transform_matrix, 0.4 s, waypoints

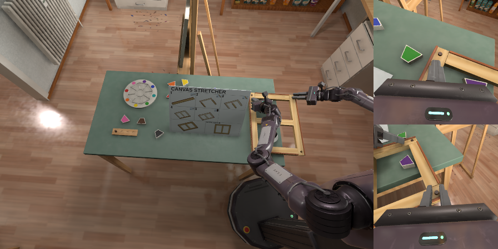R 641 -241 40, 51 63 -58, 78 -62 1, 16. L 684 21 33, 78 0 -63, 0 -100 1, 0. Base. Camera 177 586 1089, 39 -10 -92, -25 -97 0
right matrix: 0.360 0.783 0.507 0.641 0.461 -0.622 0.634 -0.241 0.811 0.005 -0.585 0.040; gripper: 0.016
left matrix: 0.631 0.004 0.776 0.684 0.008 -1.000 -0.001 0.021 0.776 0.007 -0.631 0.033; gripper: 0.000
base: 0.000 0.000 0.000

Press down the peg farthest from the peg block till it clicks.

right matrix: 0.360 0.784 0.506 0.641 0.460 -0.621 0.635 -0.239 0.812 0.004 -0.584 0.045; gripper: 0.000
left matrix: 0.641 0.004 0.767 0.683 0.004 -1.000 0.002 0.022 0.767 0.002 -0.641 0.027
